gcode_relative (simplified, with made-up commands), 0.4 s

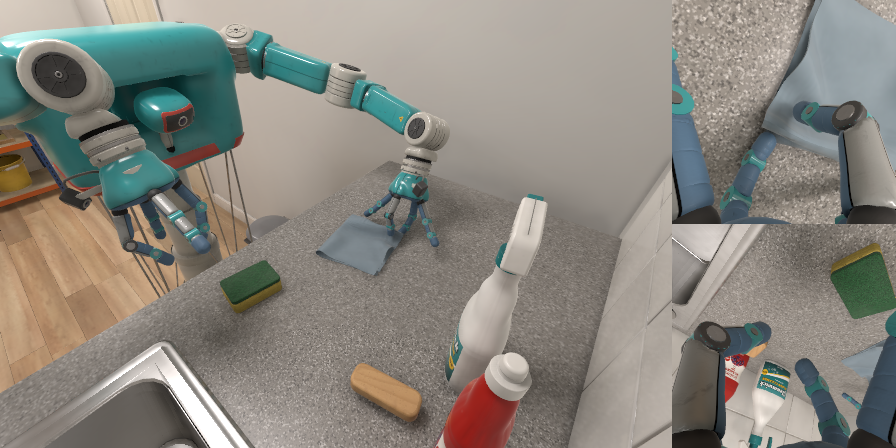R 520 -170 184, 41 8 -91, -1 100 8, 31, tips 0 -22 123, 96 0 108, 0 22 123, -96 0 109. L 619 221 27, 6 -45 -89, -16 -89 43, 23, tips 0 18 123, 93 0 111, 0 -18 123, -93 0 112. Camera 882 -263 454, -54 59 -60, 74 67 -2

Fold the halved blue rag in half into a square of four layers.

T1 G91 G1 X0.0 Y0.0 Z0.0 A0.0 B0.0 C0.0 S30.4
T2 G91 G1 X1.0 Y3.2 Z-1.3 A2.1 B0.6 C0.5 S22.8
T2 M100 (index) -1.4 0.0 0.7
T2 M100 (ring) 1.0 0.0 0.9
